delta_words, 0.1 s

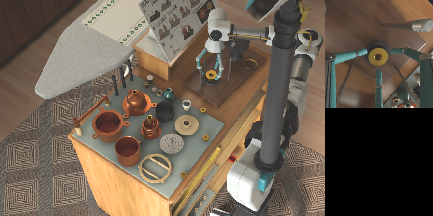R 164 1549 1299, -4 99 -13, -54 -13 -83, 65, tips 0 -39 199, 34 19 200, -34 20 200. Base. Camera 1615, -3 81 58, 100 4 0

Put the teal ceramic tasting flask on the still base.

R left 1 up 61 tipaway 0 close 16t500510500i491495500m509495500 B500500500
